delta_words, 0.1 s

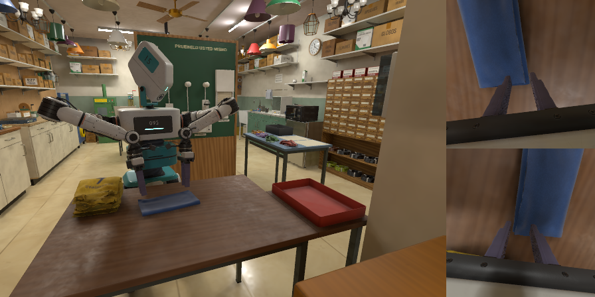R -373 445 957, 16 98 -11, 46 -17 -87, 40. L -190 445 1054, 1 98 -19, -46 17 87, 40. Base. Camera 1306, 0 24 97, 100 0 0

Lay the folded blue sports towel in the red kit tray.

R down 7 tipaway 0 L down 7 near 1 tipaway 0 B500500500
